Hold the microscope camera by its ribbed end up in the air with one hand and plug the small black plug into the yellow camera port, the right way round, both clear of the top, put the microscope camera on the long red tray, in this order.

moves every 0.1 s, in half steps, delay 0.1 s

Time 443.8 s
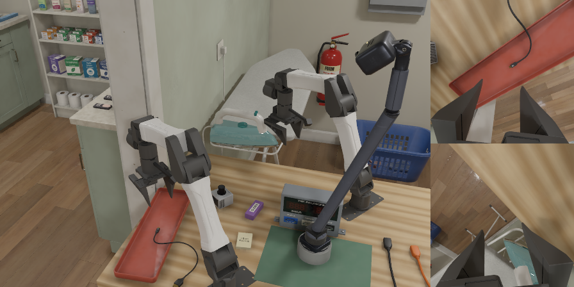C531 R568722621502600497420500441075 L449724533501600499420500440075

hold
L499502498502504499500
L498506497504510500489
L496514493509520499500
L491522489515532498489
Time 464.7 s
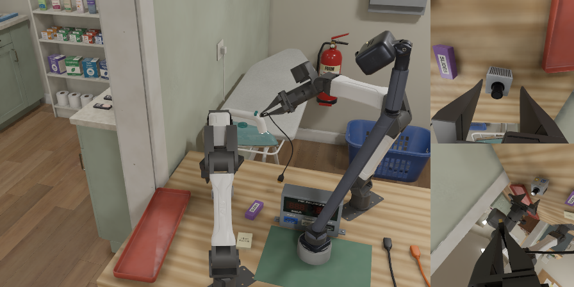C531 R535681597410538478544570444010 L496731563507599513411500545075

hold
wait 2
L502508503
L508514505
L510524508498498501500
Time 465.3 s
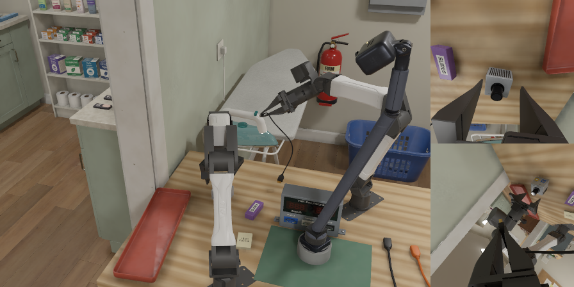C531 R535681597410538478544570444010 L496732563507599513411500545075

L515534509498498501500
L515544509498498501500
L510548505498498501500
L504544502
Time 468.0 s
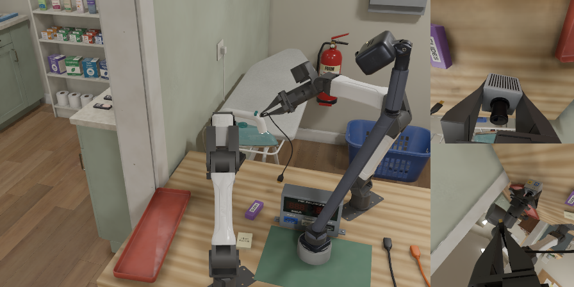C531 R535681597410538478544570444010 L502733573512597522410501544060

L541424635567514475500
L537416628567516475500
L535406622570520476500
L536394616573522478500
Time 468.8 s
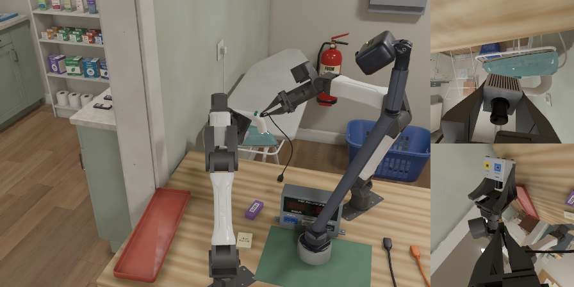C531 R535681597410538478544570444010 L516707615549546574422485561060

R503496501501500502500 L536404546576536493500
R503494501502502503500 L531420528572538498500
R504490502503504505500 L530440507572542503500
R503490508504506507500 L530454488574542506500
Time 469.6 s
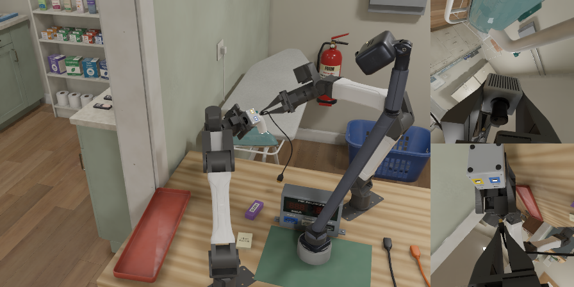C531 R535680600408534482538574444010 L528696620585489552454435561060

R492516517 L506482480529510505500
R495512510
L496472498
R497502502
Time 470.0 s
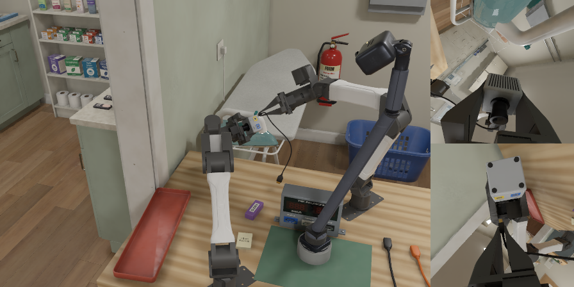C531 R534683603408534483537574444010 L530699616589486542462426555060

R498502501
hold
hold
hold
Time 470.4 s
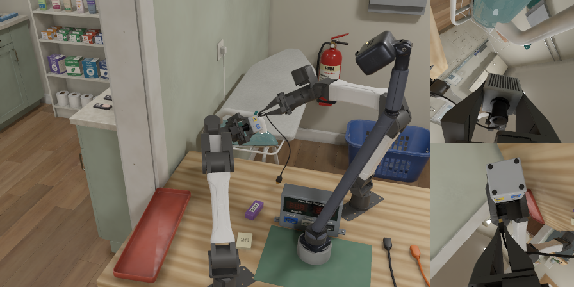C531 R534683603407534483537574444010 L530699616589486542462426555060

hold
hold
hold
hold
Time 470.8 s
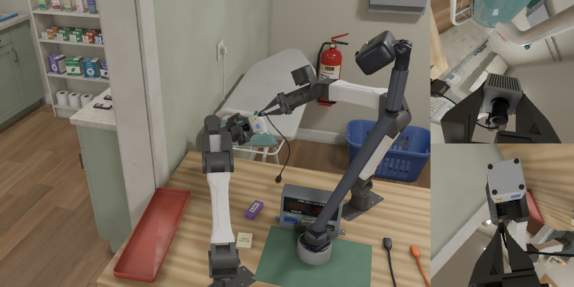C531 R534683603408534483538574444010 L530699616589486542462426555060

hold
hold
hold
hold
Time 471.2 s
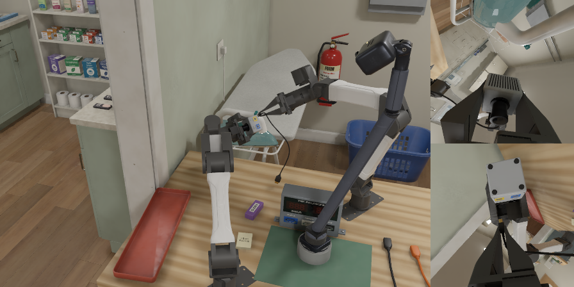C531 R534683603408534483538574444010 L530699616589486542462426555060

hold
hold
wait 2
R497506507
R497514511
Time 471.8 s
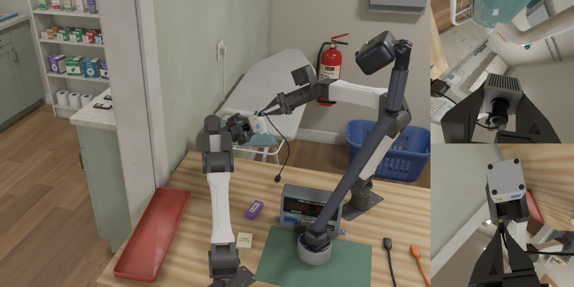C531 R534683603408534483537574444010 L530699616589486542462426555060

R496522517
R495526519
R495522519
R497518514
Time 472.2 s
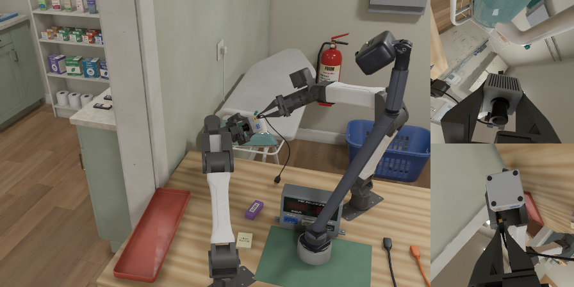C531 R533687606408534483538574444010 L530699616589486542462426555060

R498510508
hold
hold
hold
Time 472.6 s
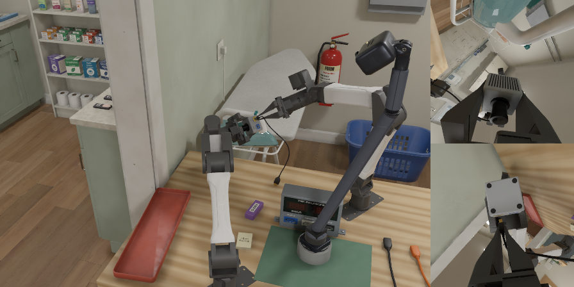C531 R533689607408534483538574444010 L530699616589486542462426555060

hold
hold
hold
hold
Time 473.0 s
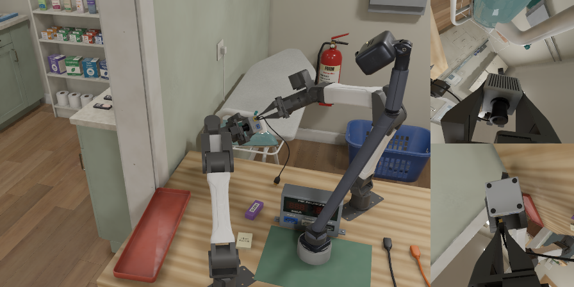C531 R533689607408534483538574444010 L530699616589486542462426555060

hold
R496500509501500502500
R495498515
hold
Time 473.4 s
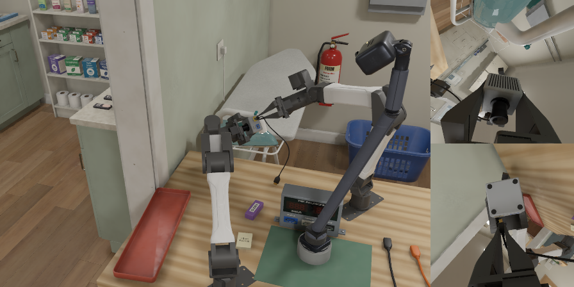C531 R532689608407534483537574444010 L530699616589486542462426555060

L497470499
R499496506503502501500 L499466498515500502500
R501500509 L498462497518500503500
R504508514503506498500 L505452492521504504500
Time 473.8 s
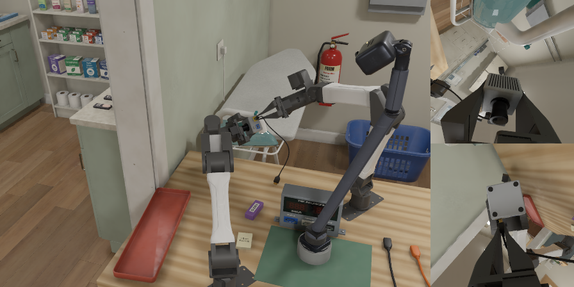C531 R532690609408534483537574444010 L530698616590486542463425555060

R504514518501508494500 L507442489524504504500
R508524524502510492500 L513428483531508504500
R510530527501512490500 L518418480536510506500
R511530529500514488500 L519414477
hold
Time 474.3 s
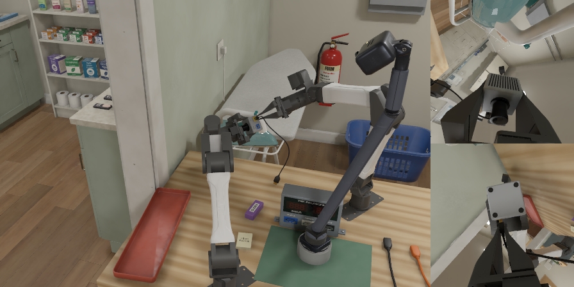C531 R532690609408534484537574444010 L531698615590486541464424554060

R510532527
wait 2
R505512530505510497500 L520438478528510504500
R499496533509510504500 L521454480523510502500
R500502538510512501500 L525446475526512505500
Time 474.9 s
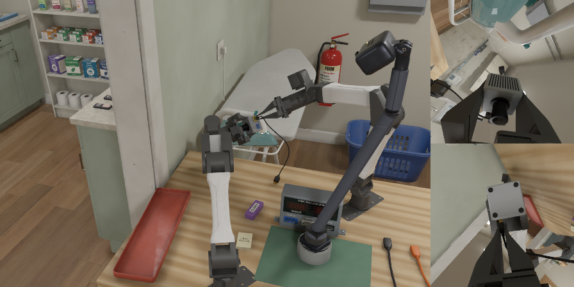C531 R532689609407534483537574444010 L531698615590485541463425554060

R505516542509516495500 L530436469533516508500
R512536542503520489500 L533414463542516507500
R520556544497526483500 L536390456554516507500
R526570550496530479500 L544376445563518511500
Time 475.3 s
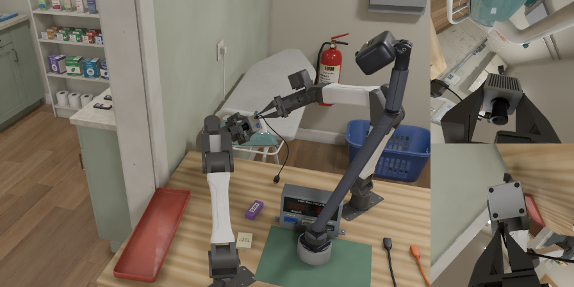C531 R532689610407532484536575444010 L531697616590484542462425554060

R530586557495532473500 L553366434569522514500
R534594563496532467500 L556356428572526517500
R538598568499534463500 L560342423578530520500
R541606574496536460500 L565332415582532522500
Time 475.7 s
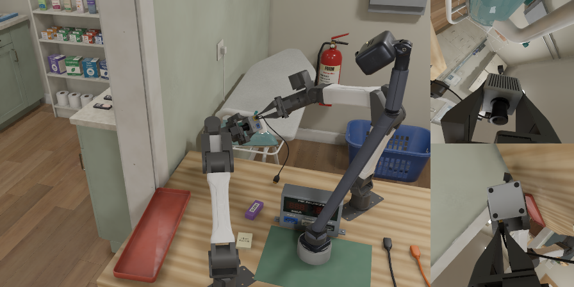C531 R532690610407533484536575444010 L531696615590484541462424552060

R546614578495540458500 L573322408585536523500
R551622583494546457500 L578308398594536522500
R557630589493552455500 L587292385602538524500
R566644596495556449500 L594276371612542525500
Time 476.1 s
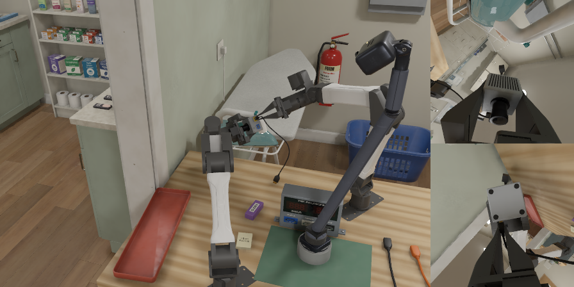C531 R532691611407534485537574444010 L532696615591484539464422551060

R574652600494560445500 L599264359618546528500
R575650599493560443500 L601262355621546529500
R575652599 L599266356
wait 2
R500500500500500500500 L500500500500500500500
hold
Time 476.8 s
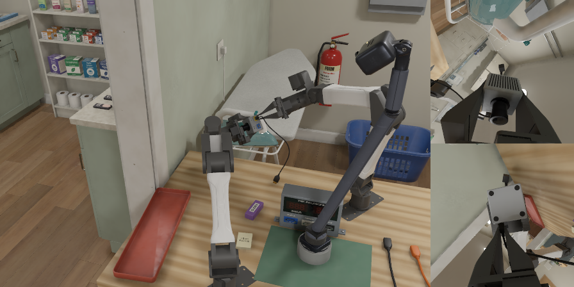C531 R532691611407534485536574444010 L532695614591483539464422551060

hold
hold
L502476492
hold
R499508506501504497500 L500470493517502501500
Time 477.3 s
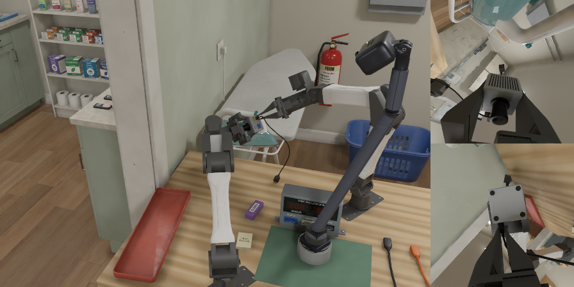C531 R532690610407532483536575445010 L532698615590485541462426556060

R497502502502502499500 L495460496519498500500
R496498498500498500500 L493464500516496499500
R497494492499496503500 L490478506511494498500
R496490490 L491484508508494497500
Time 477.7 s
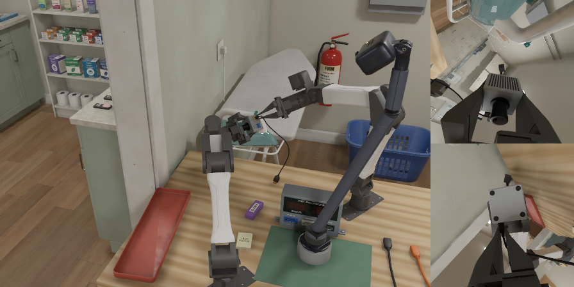C531 R532690609407532483536576445010 L530698616589485542462425554060

R496488490
hold
L490480506
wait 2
R500500500500500500500 L501460497519498500500
R505512509500504496500 L512442488527502502500
R505514509500506496500 L507440489527502502500
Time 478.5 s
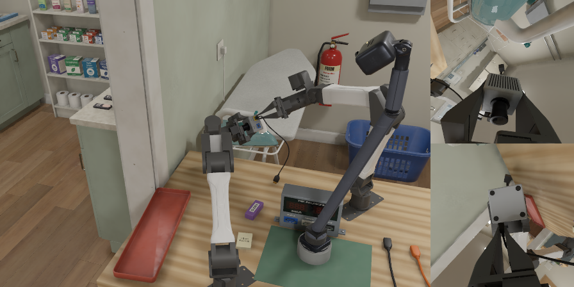C531 R532690610407532483536575445010 L531698615590485542462425555060

R504514507499504494518
L507442489
hold
hold
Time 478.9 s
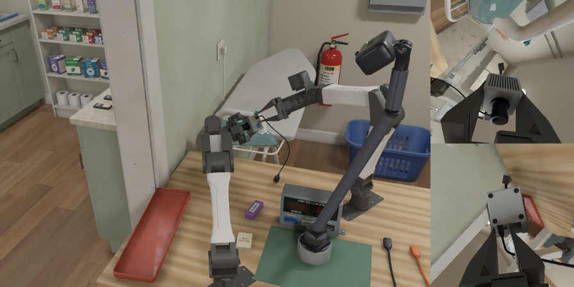C531 R532691610407533483537575444028 L531697615590484541462424553060

R503504508
R511500510
R519496512501506497507
R535492518498510497500 L502444492
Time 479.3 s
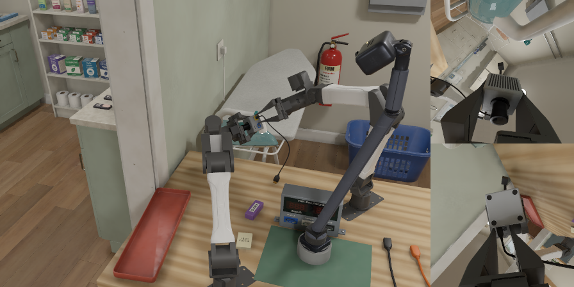C531 R533691610407534483537574444028 L532697615590484541462424553060

R550490523493516493503 L496442490522498501500
R564484531485526488500 L479432489516490499500
R569482532479536485500 L458422486511482498500
R570484530474544485500 L429414480503474498500
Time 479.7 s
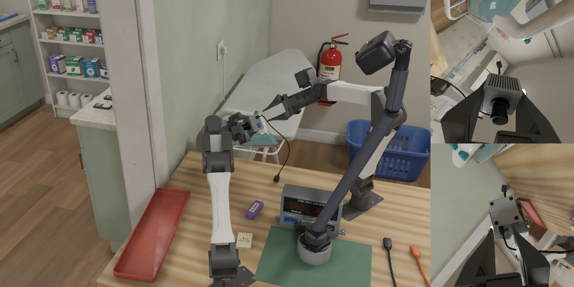C531 R541690614408538491534569436037 L530696614589484542462424553060

R569488523472546485503 L408414472496466498500
R569490521470548486500 L389420458489458497500
R567488517471546487500 L385432444486454499500
R557490509478540490500 L389452427482454502500
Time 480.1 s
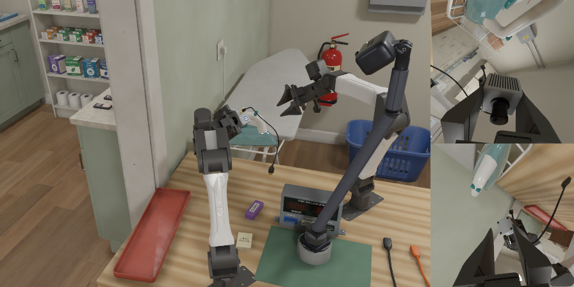C531 R555688620413547511518552417040 L514687609579489561450432553060

R544492503484528493500 L398468415482456502500
R528494499491516496500 L408486404480458503500
R512494500 L416494402482460504500
L419500399483462506500
